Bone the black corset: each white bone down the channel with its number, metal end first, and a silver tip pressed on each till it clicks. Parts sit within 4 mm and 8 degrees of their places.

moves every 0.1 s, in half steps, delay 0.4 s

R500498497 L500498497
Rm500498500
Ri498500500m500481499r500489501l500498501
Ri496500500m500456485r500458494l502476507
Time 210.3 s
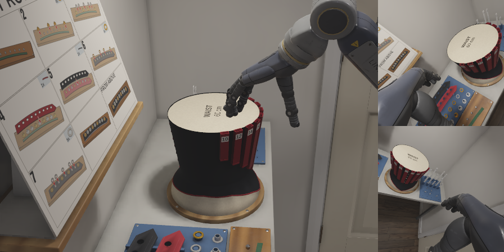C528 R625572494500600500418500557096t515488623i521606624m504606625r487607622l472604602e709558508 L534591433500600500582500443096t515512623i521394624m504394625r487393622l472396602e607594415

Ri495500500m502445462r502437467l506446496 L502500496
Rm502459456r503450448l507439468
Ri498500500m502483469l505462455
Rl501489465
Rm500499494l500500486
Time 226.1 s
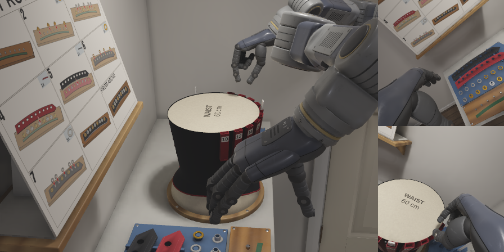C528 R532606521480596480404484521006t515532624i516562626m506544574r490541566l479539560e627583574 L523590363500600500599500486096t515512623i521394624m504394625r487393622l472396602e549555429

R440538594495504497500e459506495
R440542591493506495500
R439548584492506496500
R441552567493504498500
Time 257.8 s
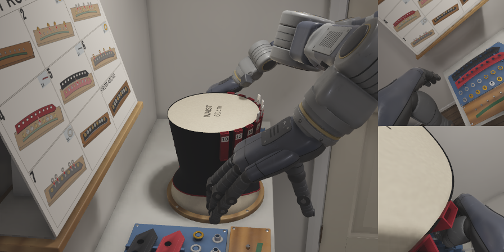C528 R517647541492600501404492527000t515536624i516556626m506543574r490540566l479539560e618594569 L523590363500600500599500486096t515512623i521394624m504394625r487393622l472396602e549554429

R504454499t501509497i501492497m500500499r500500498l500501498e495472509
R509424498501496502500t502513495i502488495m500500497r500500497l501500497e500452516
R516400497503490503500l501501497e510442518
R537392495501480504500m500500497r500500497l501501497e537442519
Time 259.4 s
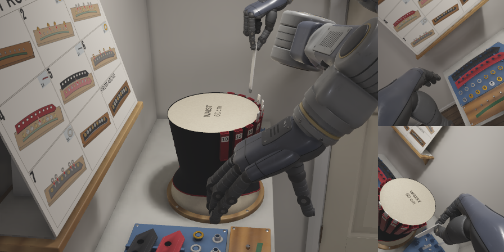C528 R543584526482598493405481474000t515539624i517551625m507543565r490541557l479541552e639568575 L523590363500600500599500486096t515512623i521394624m504394625r487393622l472396602e549555429

hold
R502500499
hold
R500500497
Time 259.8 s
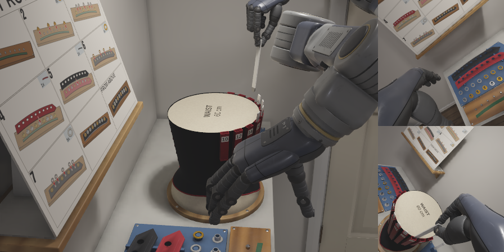C528 R543582517481598488411478460000t515539624i517551625m507544563r490542556l478542551e634568575 L523590363500600500599500486096t515512623i521394624m504394625r487393622l472396602e549555429

R499506498500504500500
R496516498500506500500
R496528495
R496540493501502502500
R494562492e503526497
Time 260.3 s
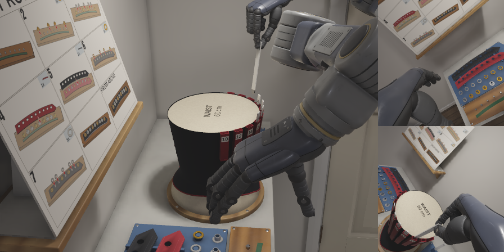C528 R543582517481597488411478460000t515539624i517551625m507544563r490542556l478542551e634570575 L523590363500600500599500486096t515512623i521394624m504394625r487393622l472396602e549554429

R492582494e506536495
R491592492
R492590491
R494572492
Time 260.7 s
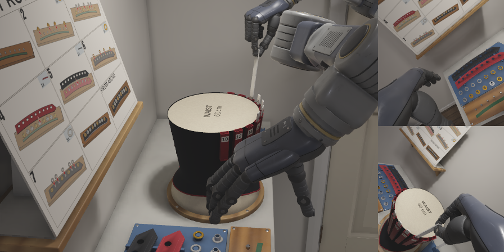C528 R542588517480597489410478463000t515539624i517551625m507544563r490542556l478542551e634572575 L523590363500600500599500486096t515512623i521394624m504394625r487393622l472396602e549554429

R496550495t501509497i501491497m500501499r500501500e501524494
R500524497t500503499i500497499m500501500e497506497
Rt500499500i500501500m500499500r500499500
R503500497t500498500i500502500m500499501r500499500
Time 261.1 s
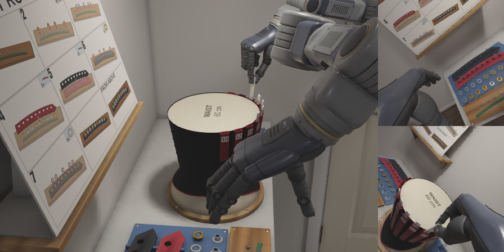C528 R539608515480597489410477463000t515539624i517551625m507544563r490542556l478542551e636583574 L523590363500600500599500486096t515512623i521394624m504394625r487393622l472396602e549554429

Rt501497500i500503500
Rt500496500i499504500
Rt500494500i499508500m500499503r500499502l500499504
Rt500497500m500499507r500499506l500499503
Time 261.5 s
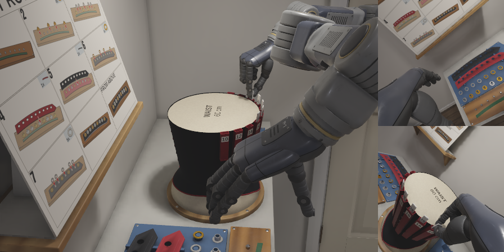C528 R539614515480597489410477463000t515538624i516552626m507545563r490542556l478542551e636586573 L523590363500600500599500486096t515512623i521394624m504394625r487393622l472396602e549554429

Rr500499505l501498506
Rl500499503
Rm500500502r500501504l500500503
Rm500500502l500500502
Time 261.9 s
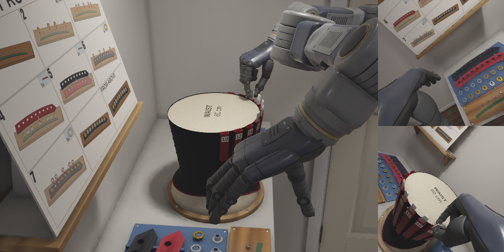C528 R539615515480597489410477463002t515533624i516557625m507544565r490541556l478541552e636586573 L523590363500600500599500486096t515512623i521394624m504394625r487393622l472396602e549554429

Rm500500502
Rm500500502r500500502
Rl501500501
R502494499m500501502r500499501
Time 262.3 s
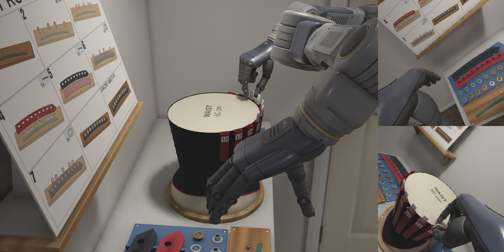C528 R539614515480597489410477463005t515532624i516562626m507543571r490540562l478540557e636586573 L523590363500600500599500486096t515512623i521394624m504394625r487393622l472396602e549554429

R506478501
R502460506502504499500l500499501
R483454527505518496500
R459466547506532495500
R436500563509538495500e451468507
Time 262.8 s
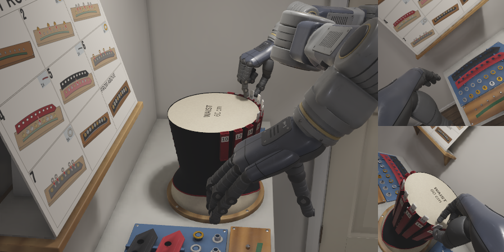C528 R539614515480597489410477463005t515532624i516562626m507543573r490541566l479540559e636586573 L523590363500600500599500486096t515512623i521394624m504394625r487393622l472396602e549554429

R422534572509538495500e443488500
R418554573506536495500e438508494
R419562572506534495500e438516491
R421566568506532495500e435518487
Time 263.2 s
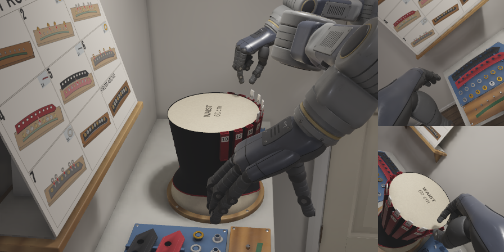C528 R535606521481598494405480474006t515532624i516562626m507544575r490540566l479539560e632579575 L523590363500600500599500486096t515512623i521394624m504394625r487393622l472396602e549554429

R421568565506532495500e431520482
R425576560506530495500e428524476
R433580548506528495500
R455570524506520498500
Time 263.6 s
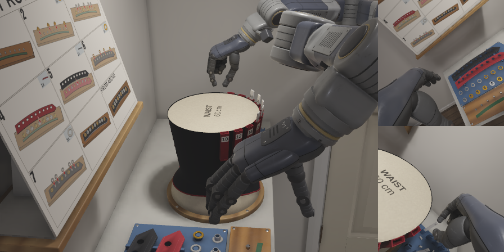C528 R517616537486599503401486500006t515532624i516562626m507544575r490540566l479539560e619578574 L523590363500600500599500486096t515512623i521394624m504394625r487393622l472396602e549554429

R481554502504510499500
R496530495
hold
hold
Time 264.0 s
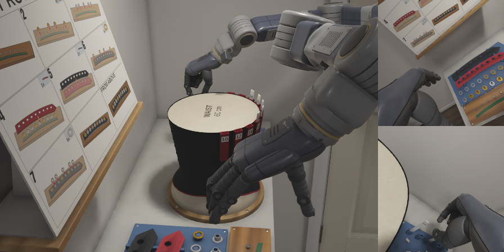C528 R501632550492599509403490522006t515532624i516562626m507544575r490540566l479539560e604583569 L523590363500600500599500486096t515512623i521394624m504394625r487393622l472396602e549554429

hold
R496512495500502500500
R489526493
R491532492
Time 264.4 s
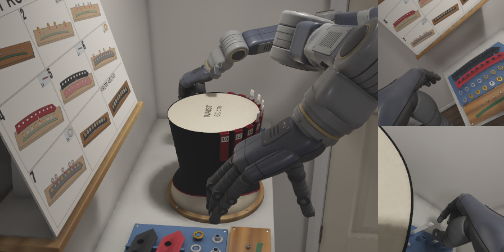C528 R498640551493599511404490526006t515532624i516562626m507544575r490540566l479539560e601587567 L523590363500600500599500486096t515512623i521394624m504394625r487393622l472396602e549554429

R495528494t500504500i500495500e488508492
R499514496t500505500
R502502499i501494500
Rt500504500i501494500
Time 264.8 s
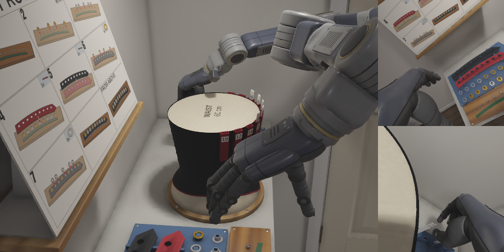C528 R497642550493599511404490527006t515532624i516562626m507544575r490540566l479539560e600589565 L523590363500600500599500486096t515512623i521394624m504394625r487393622l472396602e549554429

Rt500504500i501494500
Rt500504500
R502496499t500501500
R502480499t501505498i501494498m500500499r500500499l500500499
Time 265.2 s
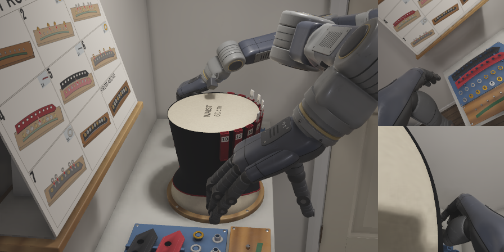C528 R496646549493599511404490527000t515536624i516557626m507544575r490540566l479539560e598590565 L523590363500600500599500486096t515512623i521394624m504394625r487393622l472396602e549554429

R500456500t501510496i501490496m500500497r500500497l501500497
R500426500500492500500t501513495i501489496
R502402499500482500500t501514495i501491497m500500497r500500497l501501497e501448514
R502388496500468497500t501513496i501492497m500500497r500500497l501501497e506438516
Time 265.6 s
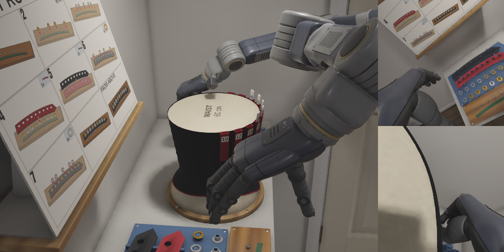C528 R496646549493599511404490527000t515538625i517552626m507544575r490540566l479539560e599590565 L523590363500600500599500486096t515512623i521394624m504394625r487393622l472396602e549554429

R503386495500456497500t502513496m500500497e505446512
R507386489500450497500m500500497r500500497l500500498e504456507
R509390482500446497500e497458503
R512396474500444497500m500500497r500501497l500500498e487462497
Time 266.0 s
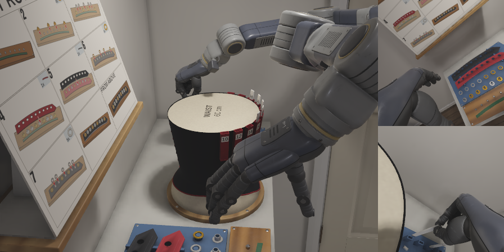C528 R495632550492599511403490520000t515537624i517550625m507544571r490540563l479539557e599583567 L523590363500600500599500486096t515512623i521394624m504394625r487393622l472396602e549554429

R517400468500442497500
R521408459500440497500m500500497r500501498l500501498
R526416453502438496500
R531426443503438497500i501493497m500501498r499501499l500501499
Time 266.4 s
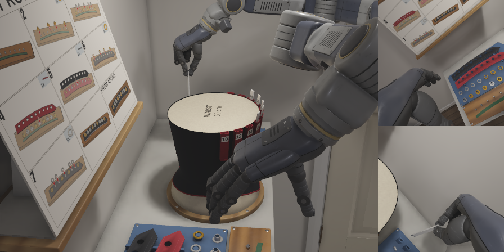C528 R496608548491599509401493485000t515537625i517549625m507544568r490540560l479540554e600572569 L523590363500600500599500486096t515512623i521394624m504394625r487393622l472396602e549554429

R535436435503438497500e468470480
R540450429503438497500e467474478
R544460422503438497500m500500499r500502499l500501499e465484477
R547474415503440497500e468490477
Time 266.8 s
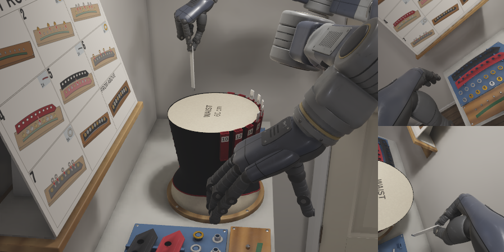C528 R500588539490599505418495444000t515537625i517549625m507544565r490541557l479540552e596565567 L523590363500600500599500486096t515512623i521394624m504394625r487393622l472396602e549554429

R550486410503442497500
R553496407504444499500
R553500404503446500500
R554504401502446499500e466506471
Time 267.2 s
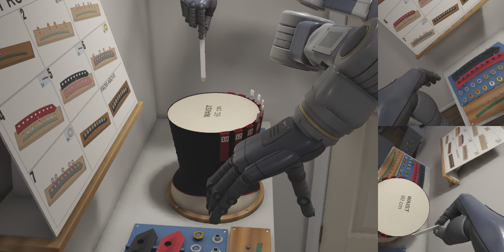C528 R508576524490599503452497412000t515537625i517549625m507545563r490542556l478541551e589561563 L523590363500600500599500486096t515512623i521394624m504394625r487393622l472396602e549554429

R555506403502446499500e462502466
R553506404503446500500e460502461
R553506404503446500500
R553508407503446500500
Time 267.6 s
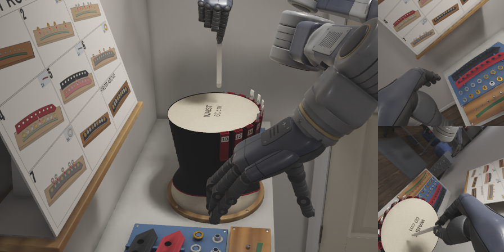C528 R519574504489599501493500400000t515537625i517549625m507545563r490543556l478542551e583561558 L523590363500600500599500486096t515512623i521394624m504394625r487393622l472396602e549554429

R547510415501450502500t503514495
R529524447501468502500e476508468
R510534484500486500500
R503524503
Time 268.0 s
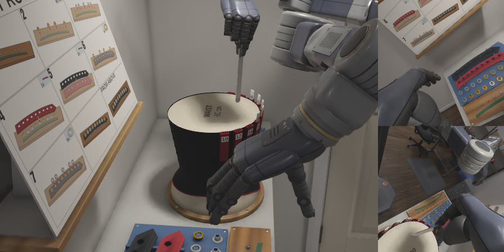C528 R530576483489599499534503406000t515537625i517549625m507545563r490543556l478542550e574561550 L523590363500600500599500486096t515512623i521394624m504394625r487393622l472396602e549555429

hold
hold
hold
R502504496503502503500
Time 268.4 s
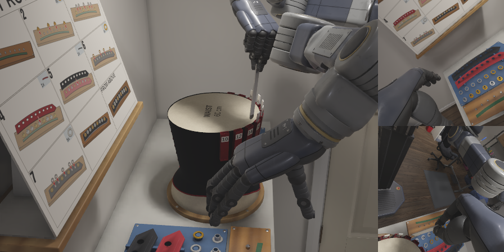C528 R537581471489599497557504418000t515537624i517550625m507545563r490543556l478542550e568564543 L523590362500600500599500486096t515512623i521394624m504394625r487393622l472396602e549555428

R502514496507502505500
R501526502505502503500
R498540504i501494498
R496562508e509534511
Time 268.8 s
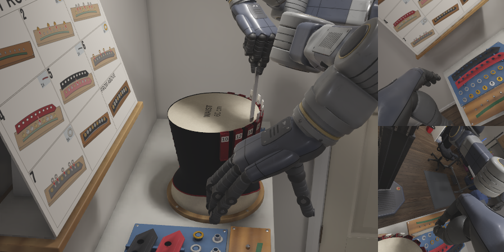C528 R537582472489599497557504418000t515537624i517550625m507545563r490543556l478542550e569564543 L523590363500600500599500486096t515512623i521394624m504394625r487393622l472396602e549555428

R495582509e511546514
R495592509e513552513
R495592509e513552510
R495574507e511540507
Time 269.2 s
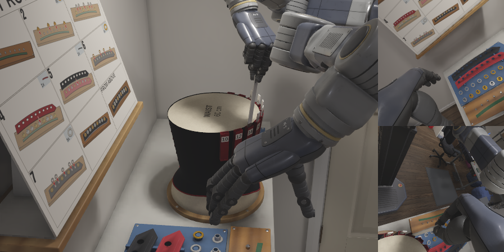C528 R536588472487599500556507417000t515537624i517550625m507545563r490543556l478542550e569567544 L523590363500600500599500486096t515512623i521394624m504394625r487393622l472396602e549555428

R497552505t502510496i501495498
R500526503t500504499i500498500
Rt500499500i500501500
Rt500498500i499502501
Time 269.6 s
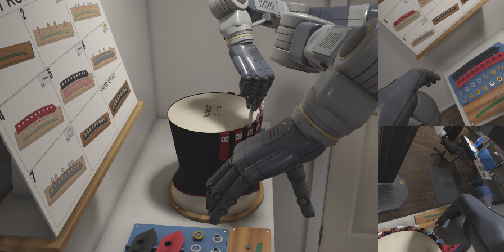C528 R534607474487599500556507417000t515538624i517550625m507545563r490543556l478542550e572577547 L523590363500600500599500486096t515512623i521394624m504394625r487393622l472396602e549555428

Rt500497500i499504501
Rt500497500i499505501
Rt500493500i498512500m500499505r500498503l500498504
Rt500496500i499509500m500499506r500497504l500499503
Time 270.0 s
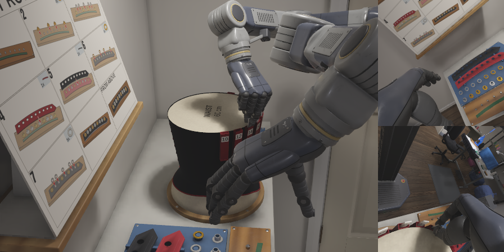C528 R534614474487599500556507417000t515536625i517550625m507545563r490543556l478542550e573581547 L523590363500600500599500486096t515512623i521394624m504394625r487393622l472396602e549555428

Rt501500500m500497506r500498507l501498506
Rt500502500i500502500m499500506l501499503
Rm499500505r500500503
Rr500500502l500500502
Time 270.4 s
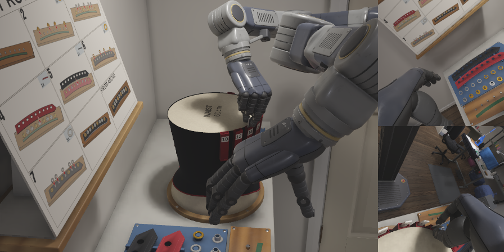C528 R534614475487599500555507417003t515532625i516556626m507544564r490543557l478541551e573581547 L523590363500600500599500486096t515512623i521394624m504394625r487393622l472396602e549555428

Rr500500502l501499502
Rr500500502l500500502
Rm500500501r500500502l500500502
R503496500
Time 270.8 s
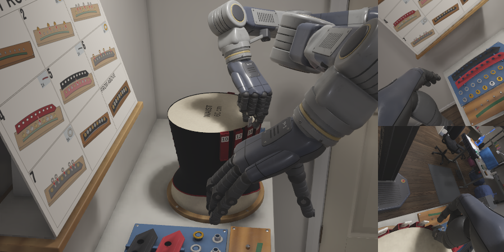C528 R534614474487599500555507417006t515532625i515562626m506543571r490540563l478539556e573581547 L523590363500600500599500486096t515512623i521394624m504394625r487393622l472396602e549555428

R505478496
R506458498500506500500
R504448517500528497500
R502452543501552494500e536480543
R498470567499564493500e556490558
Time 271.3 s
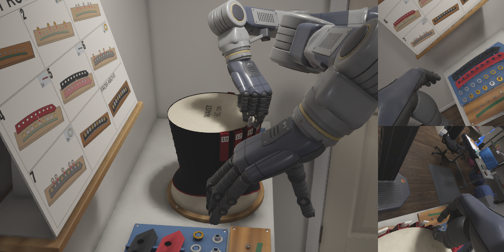C528 R534614474487599500555507417006t515532624i516562626m506543574r490540566l478539560e573581547 L523590363500600500599500486096t515512623i521394624m504394625r487393622l472396602e549555428

R496492583496566493500e568504561
R493508592496564493500e571514555
R491514596496564493500e573516548
R491516596495562494500e577518543
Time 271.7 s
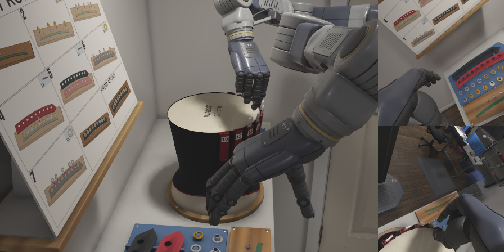C528 R534604480490599503532506405006t515532624i516562626m506543574r490540566l478539560e576577552 L523590363500600500599500486096t515512623i521394624m504394625r487393622l472396602e549555428

R490518599495562494500e577514537
R490522599496562495500
R492524600495562497500
R490526599495560497500
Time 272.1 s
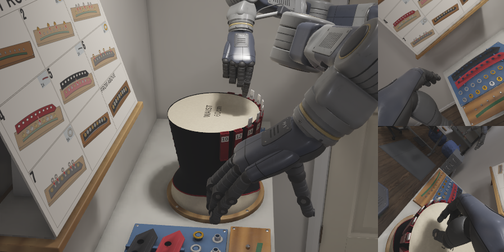C528 R532605501498600503483503401006t515532624i516562626m506543574r490540566l478539560e592579564 L523590363500600500599500486096t515512623i521394624m504394625r487393622l472396602e549555428

R489528597495560497500e559516511
R489532594493562498500e556514508
R490534591493564501500e552520504
R489540584493564501500e544522500
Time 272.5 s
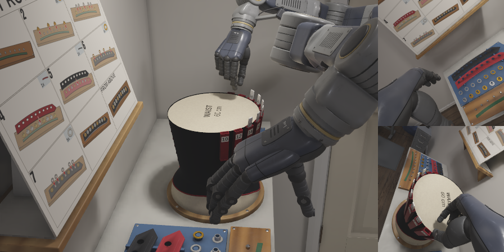C528 R530611522502600498441500420006t515532624i516562626m506543574r490540566l478539560e608583571 L523590363500600500599500486096t515512623i521394624m504394625r487393622l472396602e549555428

R487544578494564502500e537522498
R486554568494564502500e532526495
R486564555494566502500
R483578530495564504500
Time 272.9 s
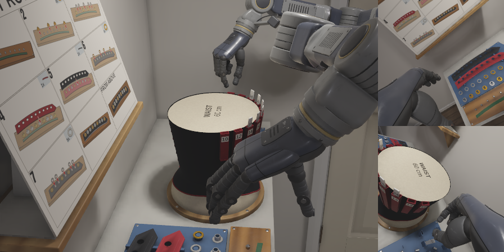C528 R527618543501600492410497456006t515532624i516562626m506543574r490540566l478539560e621588572 L523590363500600500599500486096t515512623i521394624m504394625r487393622l472396602e549555428

R483584504497556505500
R486570486498538504500
R489548478500520503500e489528486
R494524484
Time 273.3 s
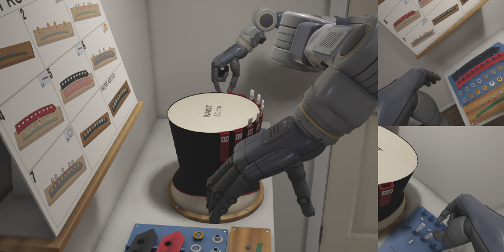C528 R523631557495599487400495504006t515532624i516562626m506543574r490540566l478539560e628593571 L523590363500600500599500486096t515512623i521394624m504394625r487393622l472396602e549555428

hold
hold
hold
R498510488
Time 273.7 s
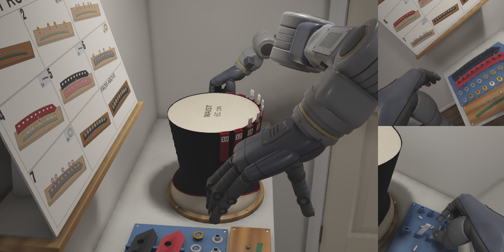C528 R520645555489599487404493528006t515532624i516562626m506543574r490540566l478539560e629603567 L523590363500600500599500486096t515512623i521394624m504394625r487393622l472396602e549555428

R495520481499500498500
R496526483
R498526488t500505500i500494500
R501516494i500493500
Rt500505500i501493500
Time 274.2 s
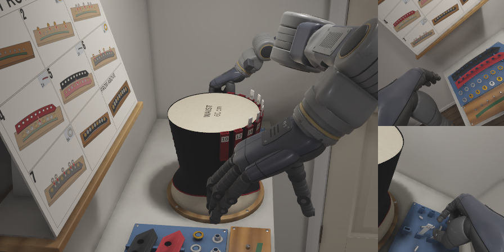C528 R520646554489599487404493528006t515532624i516562626m506543574r490540566l478539560e628604567 L523590363500600500599500486096t515512623i521394624m504394625r487393622l472396602e549555428

Rt500505500i501492499
R502494499t500505500
R502476499t500505500
R502454499t501504498i501495498
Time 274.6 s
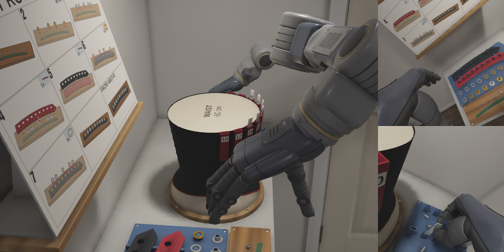C528 R519651552490599487404494528000t515535625i516558626m506543574r490540566l478539560e627606565 L523590363500600500599500486096t515512623i521394624m504394625r487393622l472396602e549555428

R503424497501494502500t501508497i502491497m500500498r500500498l501500498e491458520
R503398497501484502500t501511495i502487495m500500497r500500497e493444526
R506382498501472504500m500500497l501501497e495440525
R508378491499462506500t501512496m500500497r500500497e495442522
